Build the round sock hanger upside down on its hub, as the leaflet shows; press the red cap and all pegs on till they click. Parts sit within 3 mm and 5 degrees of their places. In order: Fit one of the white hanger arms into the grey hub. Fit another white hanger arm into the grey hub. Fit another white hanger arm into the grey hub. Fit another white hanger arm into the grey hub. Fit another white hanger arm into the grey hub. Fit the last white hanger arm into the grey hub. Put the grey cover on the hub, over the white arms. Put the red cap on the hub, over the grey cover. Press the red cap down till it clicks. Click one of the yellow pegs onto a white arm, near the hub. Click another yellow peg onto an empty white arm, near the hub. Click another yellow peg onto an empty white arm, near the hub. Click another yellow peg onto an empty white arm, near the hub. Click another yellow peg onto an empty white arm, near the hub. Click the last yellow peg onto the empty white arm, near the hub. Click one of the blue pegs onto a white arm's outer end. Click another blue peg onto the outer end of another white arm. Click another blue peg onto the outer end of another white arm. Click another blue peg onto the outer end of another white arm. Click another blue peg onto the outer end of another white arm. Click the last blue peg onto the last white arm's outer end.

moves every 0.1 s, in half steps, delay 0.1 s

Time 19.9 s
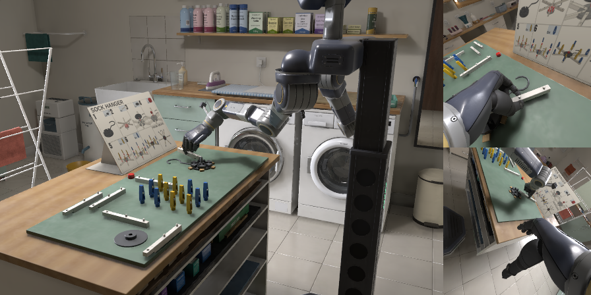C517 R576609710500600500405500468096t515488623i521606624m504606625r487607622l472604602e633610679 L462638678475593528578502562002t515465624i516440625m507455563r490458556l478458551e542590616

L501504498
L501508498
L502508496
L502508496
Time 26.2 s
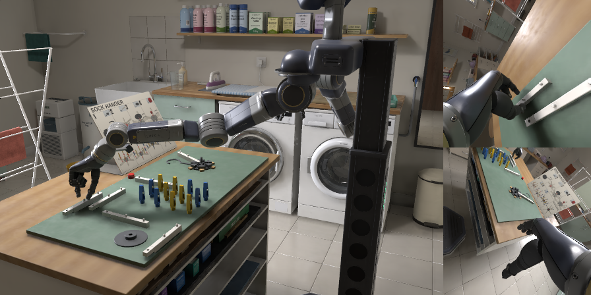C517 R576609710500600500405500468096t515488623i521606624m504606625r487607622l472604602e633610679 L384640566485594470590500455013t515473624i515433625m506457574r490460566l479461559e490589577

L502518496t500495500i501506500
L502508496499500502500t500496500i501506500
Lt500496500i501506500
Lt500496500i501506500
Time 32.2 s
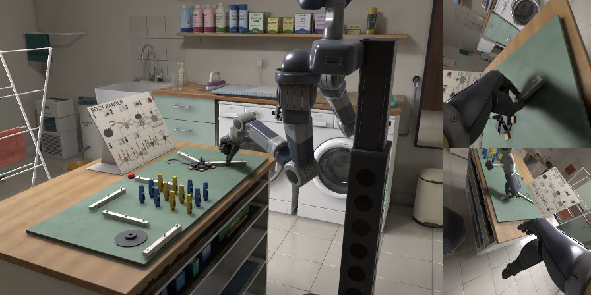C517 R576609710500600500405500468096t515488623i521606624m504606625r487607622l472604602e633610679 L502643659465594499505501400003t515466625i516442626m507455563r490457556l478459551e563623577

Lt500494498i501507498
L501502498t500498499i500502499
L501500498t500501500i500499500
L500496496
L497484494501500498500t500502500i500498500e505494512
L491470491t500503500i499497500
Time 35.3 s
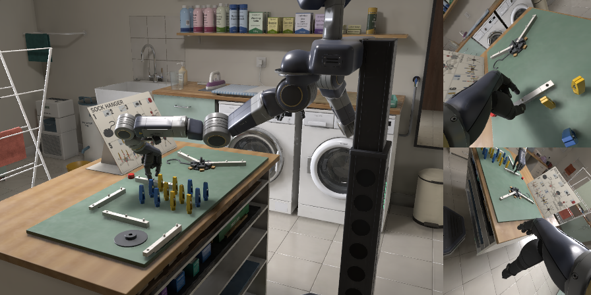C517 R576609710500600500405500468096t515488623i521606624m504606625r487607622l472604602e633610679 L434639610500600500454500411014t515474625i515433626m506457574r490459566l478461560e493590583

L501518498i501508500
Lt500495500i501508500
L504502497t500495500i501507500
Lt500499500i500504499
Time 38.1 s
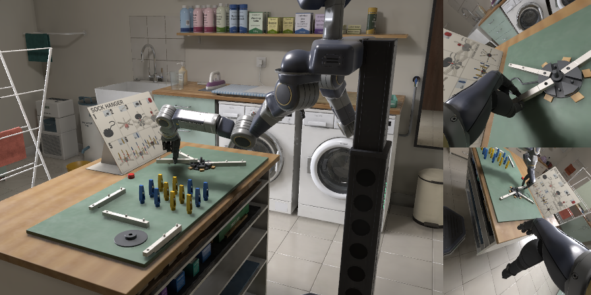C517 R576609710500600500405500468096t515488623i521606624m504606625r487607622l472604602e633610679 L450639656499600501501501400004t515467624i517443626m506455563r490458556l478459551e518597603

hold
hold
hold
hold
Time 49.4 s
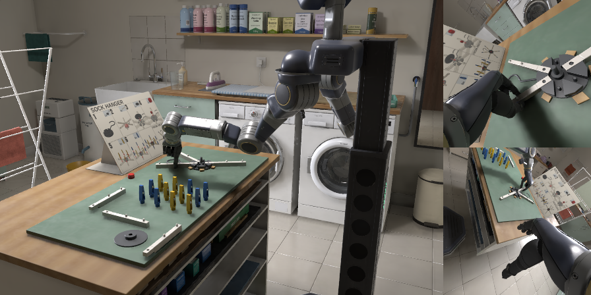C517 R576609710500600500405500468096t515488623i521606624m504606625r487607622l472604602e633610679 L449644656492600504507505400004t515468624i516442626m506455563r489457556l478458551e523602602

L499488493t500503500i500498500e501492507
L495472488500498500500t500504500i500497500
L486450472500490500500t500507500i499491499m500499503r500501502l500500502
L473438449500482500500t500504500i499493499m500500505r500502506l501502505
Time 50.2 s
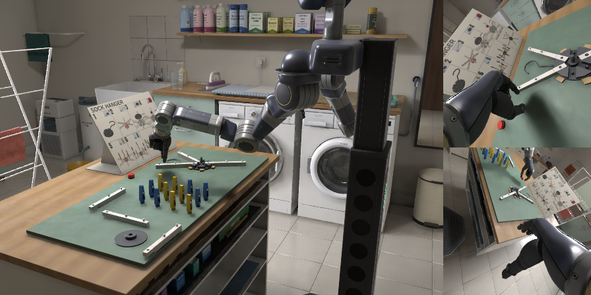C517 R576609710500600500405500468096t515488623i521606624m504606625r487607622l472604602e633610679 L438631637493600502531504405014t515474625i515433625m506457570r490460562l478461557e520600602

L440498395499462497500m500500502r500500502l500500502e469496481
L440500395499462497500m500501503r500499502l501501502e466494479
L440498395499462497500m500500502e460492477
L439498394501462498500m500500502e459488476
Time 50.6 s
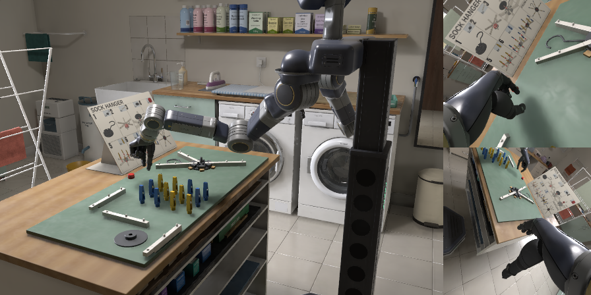C517 R576609710500600500405500468096t515488623i521606624m504606625r487607622l472604602e633610679 L425631614496600499556502417014t515473625i515433625m506457573r490460565l479461559e513599598

L439498393501462498500m500500501
L440498395501462498500
L442500396499464497500
L444500402501466498500
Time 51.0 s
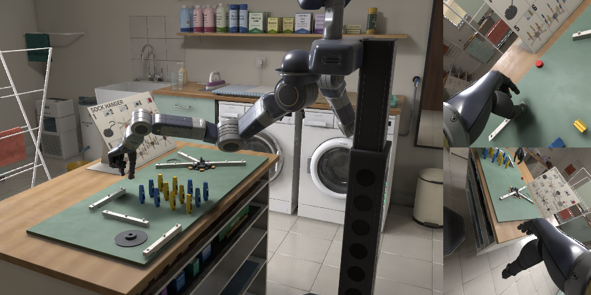C517 R576609710500600500405500468096t515488623i521606624m504606625r487607622l472604602e633610679 L411631591498600499578501437014t515473625i515433625m506457574r491460566l479461560e504596591

L453508418501470498500
L466518436501478498500e475488475
L481522463500486500500e487494486
L494518486
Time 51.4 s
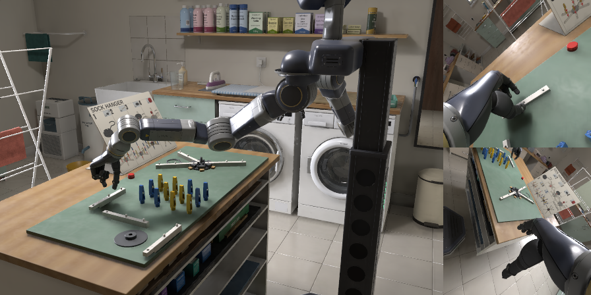C517 R576608709500600500405500468096t515488623i521606624m504606625r487607622l472604602e633610679 L401634574500600500589500455014t515473625i515433625m506457574r491460566l479461560e495593583

L500510496
hold
hold
hold
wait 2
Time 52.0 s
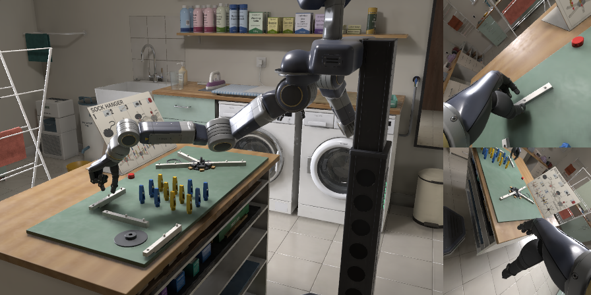C517 R576609710500600500405500468096t515488623i521606624m504606625r487607622l472604602e633610679 L401636574500600500589500455014t515473625i515433625m506457574r491460566l479461560e495593583

L502498501
hold
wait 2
L501506498
L501514498
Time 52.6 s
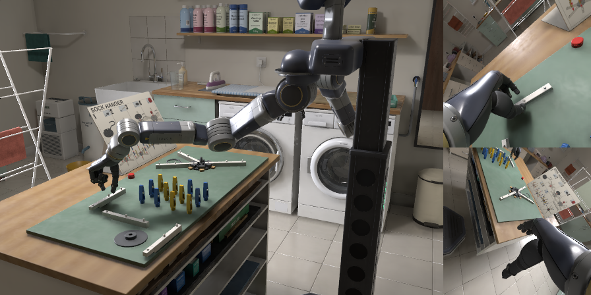C517 R576609710500600500405500468096t515488623i521606624m504606625r487607622l472604602e633610679 L401636574500600500589500455014t515473625i515433625m506457574r491460566l479461560e495594583

L503526499
L503534499t500494499i500503500
L501528498
L501518498t500494500i500504501
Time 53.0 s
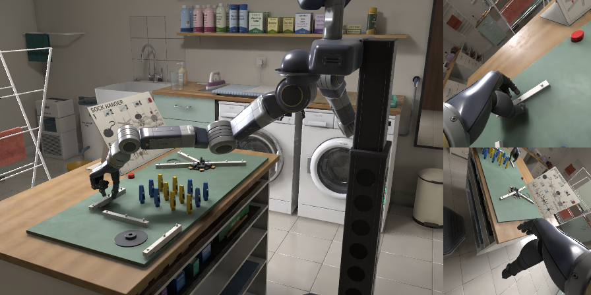C517 R576609710500600500405500468096t515488623i521606624m504606625r487607622l472604602e633610679 L401642574500600500589500455011t515471624i516434625m506457574r491460566l479461560e496595582

Li500504500
Lt500497500i500505500
Lt499496500i500506500
Lt499495500
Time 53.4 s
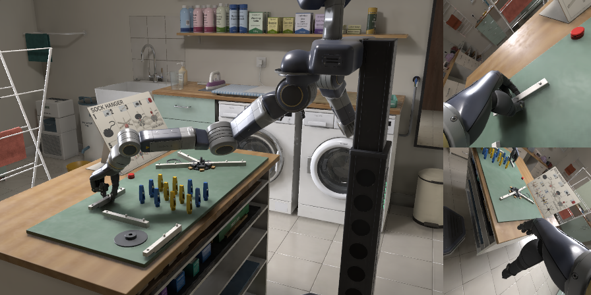C517 R576608710500600500405500468096t515488623i521606624m504606625r487607622l472604602e633610679 L401643574500600500589500455004t515466625i516439626m506457574r491460566l479461560e497596581

Lt500498499i500502499
Lt501494497i501506497m500500498r499500499l500499499
Lt502490496i502510496m500500497r500500497l500500497
L504486500t501490497l501500497
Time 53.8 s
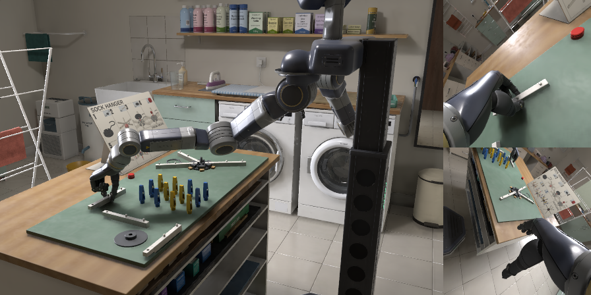C517 R576609710500600500405500468096t515488623i521606624m504606625r487607622l472604602e633610679 L401643574500600500589500455002t515465624i516440625m507456574r490460565l479461559e497596581

L510470507m500500497r500500497l501500497
L523446526t501492498i501508498m500500497r500500497l501499497
L539430546m500500497
L558440570m500500497r500500497l500500498e545504556
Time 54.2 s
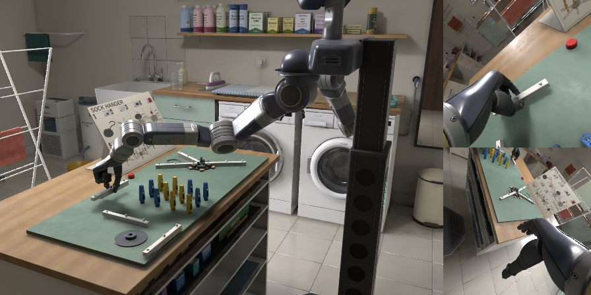C517 R576608709500600500405500468096t515488623i521606624m504606625r487607622l472604602e633610679 L406633580500600500589500455002t515465624i516440625m507456569r490460561l479460555e500596587

L572462586m500500497r500500497l500500498e562514558
L579482594501502498500m500500497l500500498e573522550
L581494595m500500497r500499498l500499498e578526542
L579500594500502500500m500500497e580524534
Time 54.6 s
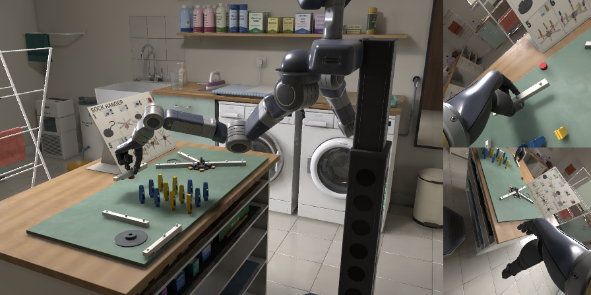C517 R576609710500600500405500468096t515488623i521606624m504606625r487607622l472604602e633610679 L422628600499600500589500454002t515465624i516440625m507456566r491460558l479460553e516600599

L579500594500502500500l500499499e577522525
L579500594m500499498r499499499l500499499e574518519
L580500593501502498500e569514514
L577498593e566510513
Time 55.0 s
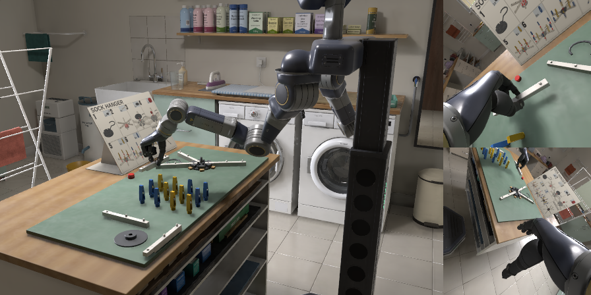C517 R576609710500600500405500468096t515488623i521606624m504606625r487607622l472604602e633610679 L437628619499600500589501454002t515465624i516440625m507456563r490459557l478459552e529604602

L577500593500502500500r500498499e561506510
L579498594500502500500e557504508
L580498593501502498500e553500508
L580500593e545496508
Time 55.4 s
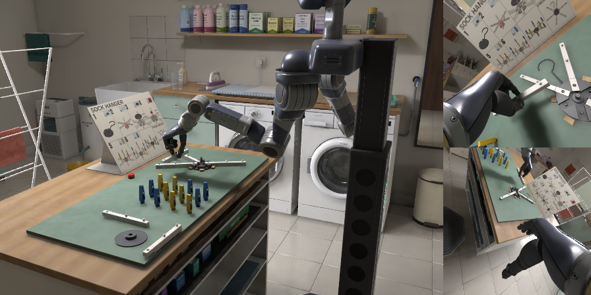C517 R576609710500600500405500468096t515488623i521606624m504606625r487607622l472604602e633610679 L455628640499600500588501452002t515465624i516440625m507455563r490457556l478459551e543606604

L577500593500502500500e543492509
L577498593500502500500e537488511
L579498594e532484513
L576508591500502500500e528484511
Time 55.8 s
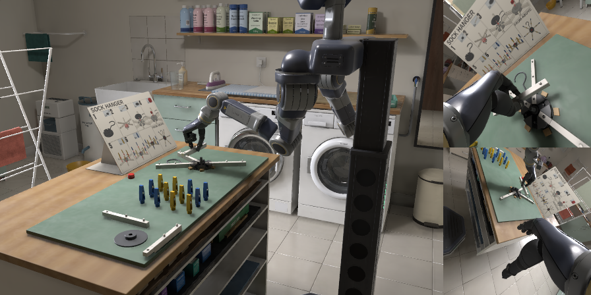C517 R576609710500600500405500468096t515488623i521606624m504606625r487607622l472604602e633610679 L472628662499600500587500452002t515465624i516440625m507455563r490457556l478459551e553605606

L571520583e522486510
L557536567e514494503
L541544547503502499500e507502499
L520538522e502506496
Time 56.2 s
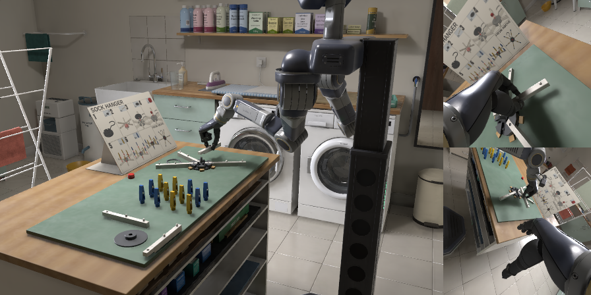C517 R576609710500600500405500468096t515488623i521606624m504606625r487607622l472604602e633610679 L486634679499600499587500451002t515465624i516440625m507455563r490457556l478459551e558602608

L509524505
L504510497
L502504496
L499500497
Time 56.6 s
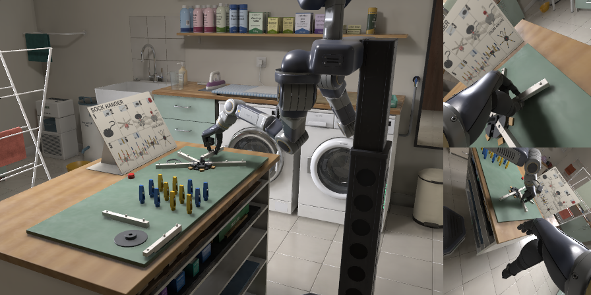C517 R576609710500600500405500468096t515488623i521606624m504606625r487607622l472604602e633610679 L488639681500600500587501450002t515465624i516440625m507455563r490457556l478459551e559603607

hold
hold
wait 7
L500498496
hold
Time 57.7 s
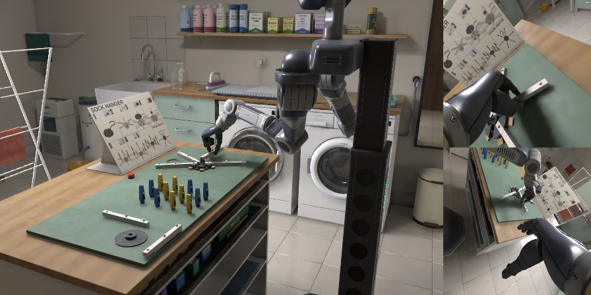C517 R576609710500600500405500468096t515488623i521606624m504606625r487607622l472604602e633610679 L487639681500600500587501450002t515465624i516440625m507455563r490457556l478459551e558603607

L502498496
hold
L501498498499500502500
L500504496501498503500
L500508496503498504500
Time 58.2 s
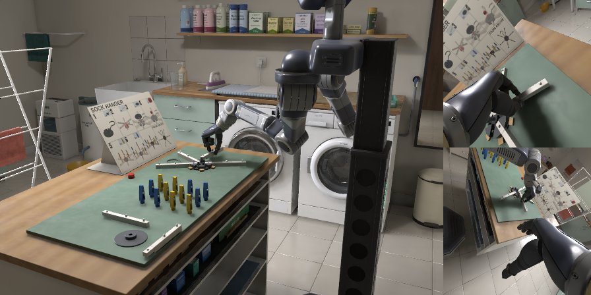C517 R576609710500600500405500468096t515488623i521606624m504606625r487607622l472604602e633610679 L487639681499600500587501450002t515465624i516440625m507455563r490457556l478459551e558604607

L500510496501498503500
L500506496
L500504496500490500500
L501502498500480500500
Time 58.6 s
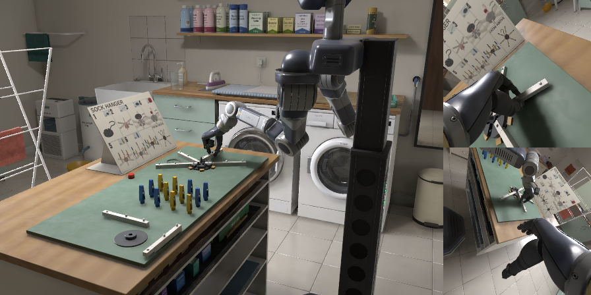C517 R576609710500600500405500468096t515488623i521606624m504606625r487607622l472604602e633610679 L487641680497600500589502454002t515465624i516440625m507455563r490457556l478459551e559605606

L503500499500478500500
L501500498500480500500
L499500497500494500500
L500502496500508500500
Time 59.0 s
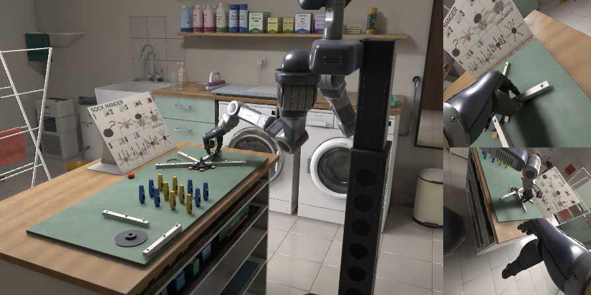C517 R576609710500600500405500468096t515488623i521606624m504606625r487607622l472604602e633610679 L487642680498600500594502466002t515465624i516440625m507455563r490457556l478459551e559603607

L500506496500514500500t503493498
L502510496500514500500
L502506496
L501504498
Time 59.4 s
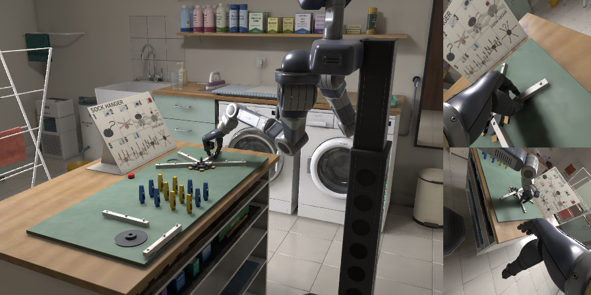C517 R576609710500600500405500468096t515488623i521606624m504606625r487607622l472604602e633610679 L487643680498600500590502457003t516465624i516441625m507455563r490457556l478459551e558605606

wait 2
Lt501494498i501506498
L502502496t500498499i500502499
Lt500501500i500499500
L502496496
L499486493t500502500i500498500
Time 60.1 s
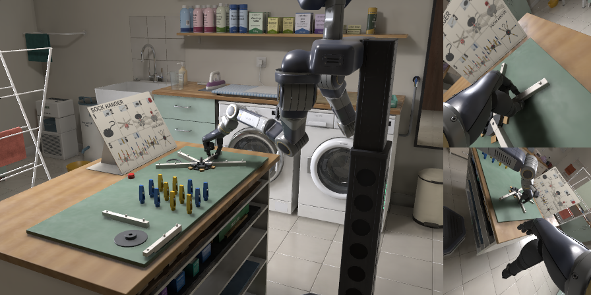C517 R576609710500600500405500468096t515488623i521606624m504606625r487607622l472604602e633610679 L487644680497600500590502457004t516466624i516440625m507455563r490457556l478459551e558605605

L498468487t500503500i499497500
L496442466t500506500i499494500m500500502r500501502l500501502e515496501
L491424441m500500504r500503503l500501504e520498497
L484424412500502500500t499504500i500497500m500501504r500502506l500501503
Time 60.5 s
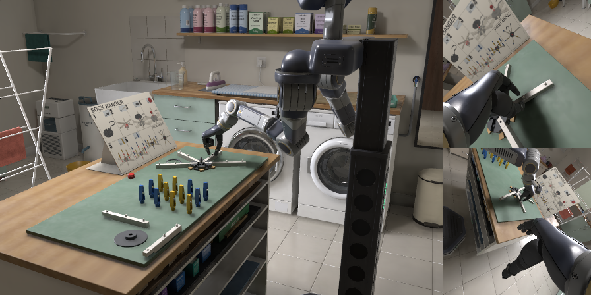C517 R576609710500600500405500468096t515488623i521606624m504606625r487607622l472604602e633610679 L486635675497600500590503457011t516471624i515435625m507455564r490458557l478459552e561605605

L480436389m499501507r500501504l501501505
L478460379m499500504
L480482376m500499504r500500502l501501504e502530467
L478494375m500500502r500500502l500500502e499530463
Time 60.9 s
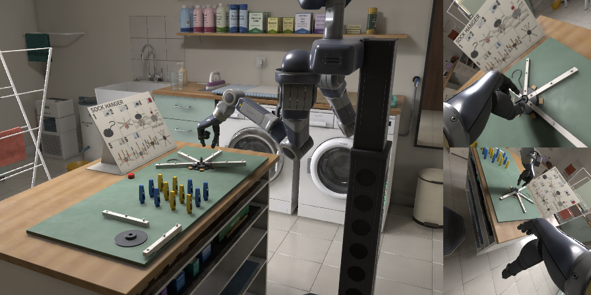C517 R576609710500600500405500468096t515488623i521606624m504606625r487607622l472604602e633610679 L483624655497600501590503456014t515473624i515433626m506456570r490460562l479460557e562609600

L478498377m500500502r500500502
L478500377m500500502r500500502l500500501
L478500375m500500502r500500502
L479500378499500497500e479520471
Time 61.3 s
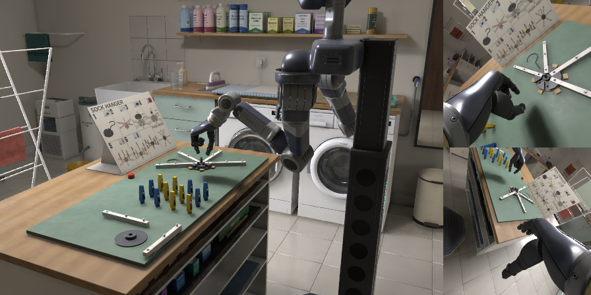C517 R576609710500600500405500468096t515488623i521606624m504606625r487607622l472604602e633610679 L477623625497600501590503456014t515473624i515433626m506456573r490460565l479461559e559618589

L479500378e477514479
L479500378m500500501e472512480
L479500378e465510486
L479500378e456506493
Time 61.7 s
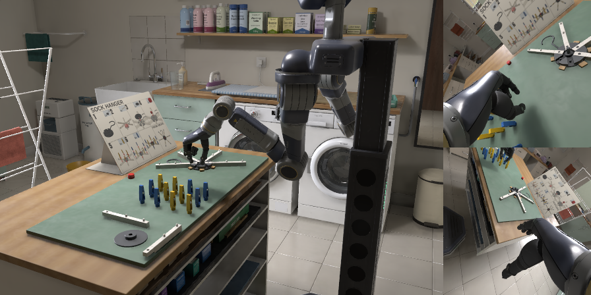C517 R576609710500600500405500468096t515488623i521606624m504606625r487607622l472604602e633610679 L473623602498600501590502456014t515473624i515433626m506456574r490460566l479461560e555620585

L479500378498502499500e446500498
L479500378e434494501
L479500378e423490500
L479500378e412486494
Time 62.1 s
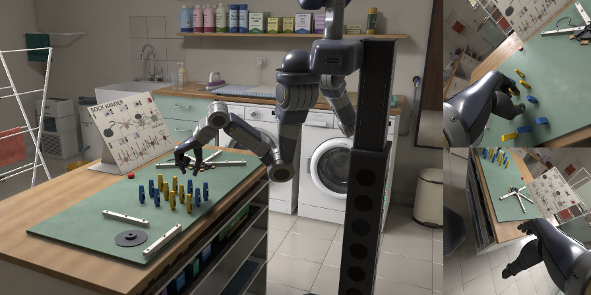C517 R576609710500600500405500468096t515488623i521606624m504606625r487607622l472604602e633610679 L468623575499600500589501455014t515473624i515433626m506456574r490460566l479461560e544621584

L479500378
L478500377
L478500377
L480500376e407472445
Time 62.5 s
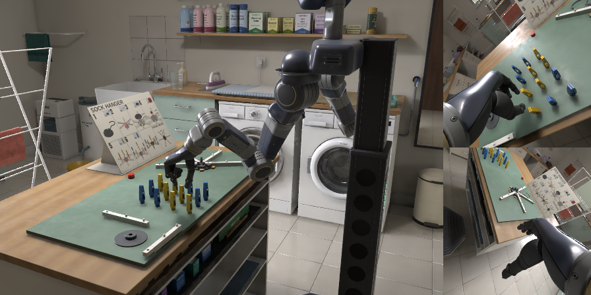C517 R576609710500600500405499468096t515488623i521606624m504606625r487607622l472604602e633610679 L463623549499600500589501455014t515473624i515433626m506456574r490460566l479461560e523617580

L480502376498500499500e414470436
L481514379e432474427
L483528384e453480427
L487542402
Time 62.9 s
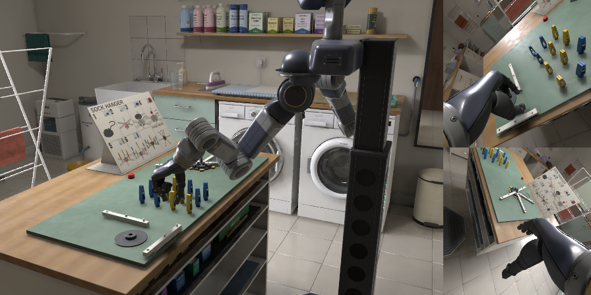C517 R576609710500600500405499468096t515488623i521606624m504606625r487607622l472604602e633610679 L459624522500600500589500454014t515473624i515433626m506456574r490460566l479461560e505611566

L490550426
L493542458
L498528483
hold
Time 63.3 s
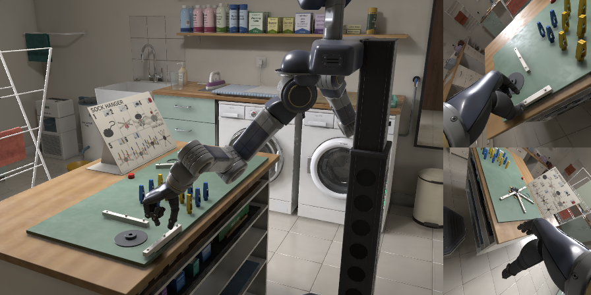C517 R576608709500600500405500468096t515488623i521606624m504606625r487607622l472604602e633610679 L456634505500600500589500455014t515473624i515433626m506456574r490460566l479461560e502610555

L503502499500500500500
hold
hold
hold
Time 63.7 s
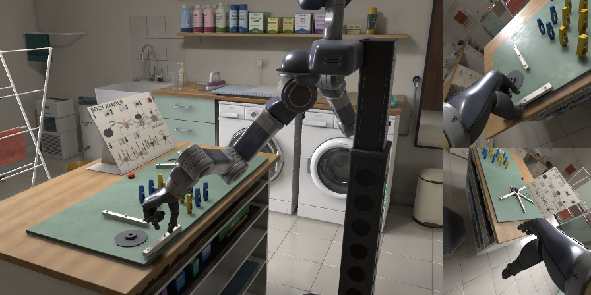C517 R576608709500600500405500468096t515488623i521606624m504606625r487607622l472604602e633610679 L456635505500600500589500455014t515473624i515433626m506456574r490460566l479461560e502610555

hold
hold
L502500501
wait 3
L502506501
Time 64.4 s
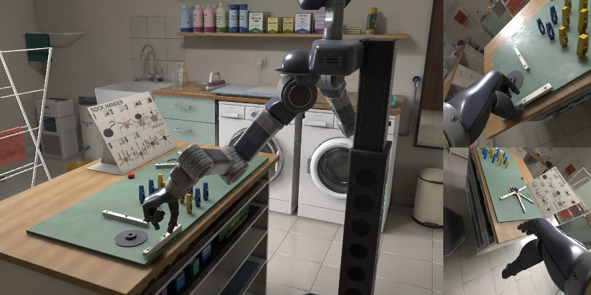C517 R576608709500600500405500468096t515488623i521606624m504606625r487607622l472604602e633610679 L456636505500600500589500455014t515473624i515433626m506456574r490460566l479461560e502611555

L502516501
L502526501
L501532498t500496500i500505500
L501528498
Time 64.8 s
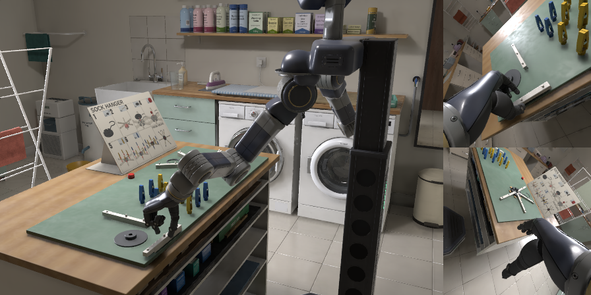C517 R576608709500600500405500468096t515488623i521606624m504606625r487607622l472604602e633610679 L456641505500600500589500455013t515473624i515434626m506456574r490460566l479461560e504612556

L503520499t500496500i500506500
L502510501t500496500i501506500
Li501506500
Lt500496500i501506500
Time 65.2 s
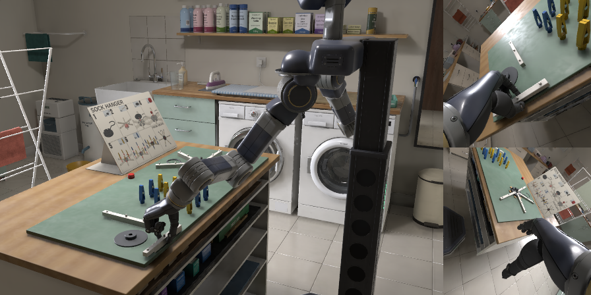C517 R576608709500600500405500468096t515488623i521606624m504606625r487607622l472604602e633610679 L456644506500600500589500455005t515468624i516441626m506456574r490460566l479461560e506613556

Lt500499500i500503499
Lt500495498i500506497m500500499r500500499l500500499
Lt501490497i502510496m500500497r500500497l501500497
L501496498t501489496
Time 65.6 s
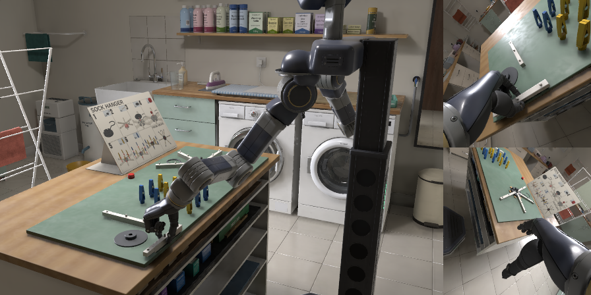C517 R576608709500600500405500468096t515488623i521606624m504606625r487607622l472604602e633610679 L456644506500600500589500455003t515468624i516443625m506456573r490460564l479461559e506613556

L502486501t501490497m500500497r500500497
L504470509500504500500i501509497m500500497r500500497l501500497
L511444531500514500500t501492498m500500497e485488510
L515426549500522500500m500500497r500500497e489490508
